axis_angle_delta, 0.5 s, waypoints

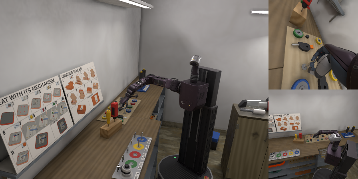R 425 -433 54, 0 0 -100, 100 -8 0, 0, tips 15 28 90, 16 45 92, 6 37 58, -8 34 52, -18 33 47. Base. Camera 1469 925 817, -61 -72 -32, -77 64 4

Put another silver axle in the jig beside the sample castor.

position: 2.9 5.0 4.3; gripper: 0.0; thumb: 0.0 0.4 -0.1; index: 0.0 -0.4 -0.2; middle: 0.0 0.0 -0.1; ring: 0.0 0.1 -0.2; little: 0.0 0.1 -0.2
base: 0.0 0.0 0.0
